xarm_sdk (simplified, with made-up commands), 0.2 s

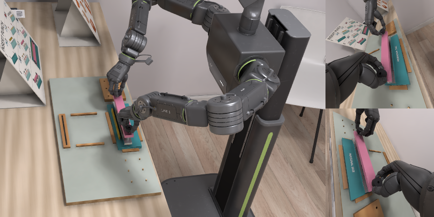R 462 -105 104, -1 -1 -100, 77 63 -2, 19, tips 13 22 104, 20 54 106, 5 54 105, -9 36 47, -18 35 43. L 462 103 104, -1 2 -100, -45 89 2, 19, tips 13 -24 104, 20 -56 104, 5 -57 104, -8 -34 48, -18 -34 44. Base. Camera 827 1305 1208, -29 -73 -62, -96 26 14
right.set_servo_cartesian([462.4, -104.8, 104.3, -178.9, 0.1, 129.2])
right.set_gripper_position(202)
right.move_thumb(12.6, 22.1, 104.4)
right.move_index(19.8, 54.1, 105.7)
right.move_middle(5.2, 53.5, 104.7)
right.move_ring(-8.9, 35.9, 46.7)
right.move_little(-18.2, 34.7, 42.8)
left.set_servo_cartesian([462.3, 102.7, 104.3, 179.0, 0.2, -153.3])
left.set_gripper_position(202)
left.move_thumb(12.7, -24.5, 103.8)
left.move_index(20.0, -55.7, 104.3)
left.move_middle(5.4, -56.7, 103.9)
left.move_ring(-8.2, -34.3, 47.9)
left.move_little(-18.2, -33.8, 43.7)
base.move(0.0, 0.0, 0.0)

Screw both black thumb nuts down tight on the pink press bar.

right.set_servo_cartesian([464.3, -105.1, 103.8, -180.0, 0.0, 100.2])
right.set_gripper_position(43)
right.move_thumb(16.4, 47.0, 95.4)
right.move_index(17.3, 37.5, 99.9)
right.move_middle(4.9, 43.9, 100.9)
right.move_ring(-9.1, 36.2, 46.3)
right.move_little(-17.8, 34.1, 43.1)
left.set_servo_cartesian([463.6, 101.2, 104.8, 179.7, 0.1, -182.3])
left.set_gripper_position(46)
left.move_thumb(14.3, -45.0, 96.5)
left.move_index(18.6, -45.5, 101.4)
left.move_middle(5.1, -47.9, 100.8)
left.move_ring(-8.3, -34.5, 47.3)
left.move_little(-18.0, -34.1, 43.5)
base.move(-0.2, 0.0, 0.0)
